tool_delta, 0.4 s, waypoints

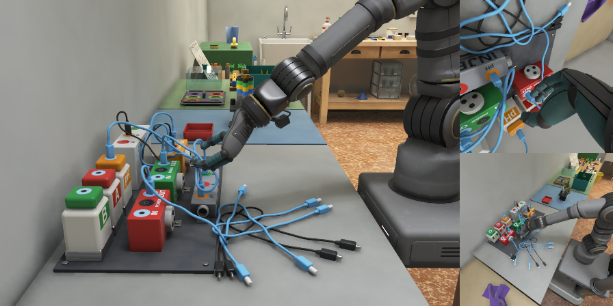R -51 275 777, -79 42 44, -21 50 -84, 29, tips 13 18 104, 18 60 105, 3 60 105. Base. Camera 415, 0 33 94, 100 0 0

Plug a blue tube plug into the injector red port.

R529468497500513454501t500500500i500500500m500500500 B500500500
